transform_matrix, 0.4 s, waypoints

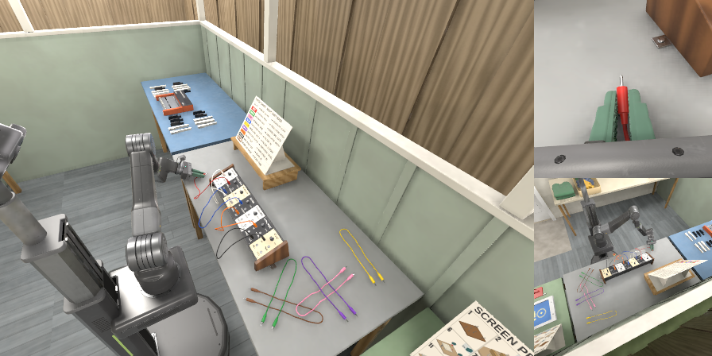R 404 553 15, 85 -22 -47, -25 -97 0, 11. Base. Camera 164 -660 1012, 37 66 -65, 88 -47 2
matrix: 0.456 -0.255 0.853 0.404 -0.123 -0.967 -0.223 0.553 0.882 -0.003 -0.472 0.015; gripper: 0.011
base: 0.000 0.000 0.000

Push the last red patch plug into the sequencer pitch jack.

matrix: 0.456 -0.255 0.853 0.405 -0.123 -0.967 -0.224 0.552 0.882 -0.003 -0.472 0.026; gripper: 0.001
